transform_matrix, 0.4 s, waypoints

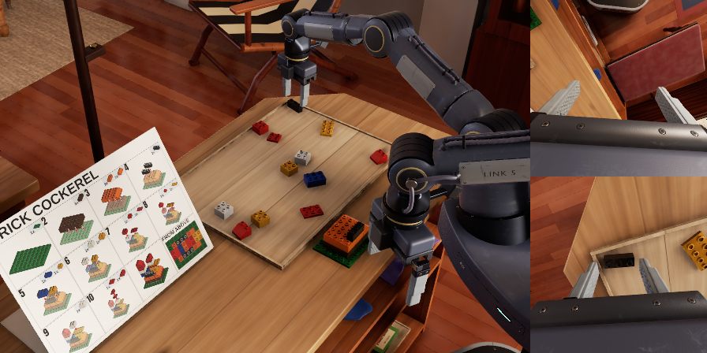R 227 -801 49, 0 0 -100, -31 95 0, 59. L 444 41 269, 0 0 -100, 0 100 0, 110. Base. Camera 929 653 1084, -30 -71 -64, -92 38 1
right matrix: -0.952 -0.305 0.001 0.227 -0.305 0.952 0.001 -0.801 -0.001 0.001 -1.000 0.049; gripper: 0.059
left matrix: -1.000 0.000 -0.002 0.444 0.000 1.000 0.001 0.041 0.002 0.001 -1.000 0.269; gripper: 0.110
base: 0.000 0.000 0.000

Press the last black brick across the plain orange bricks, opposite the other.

right matrix: -0.952 -0.305 0.000 0.228 -0.305 0.952 0.002 -0.801 -0.001 0.002 -1.000 0.025
left matrix: -1.000 0.000 -0.001 0.444 0.000 1.000 0.001 0.041 0.001 0.001 -1.000 0.268
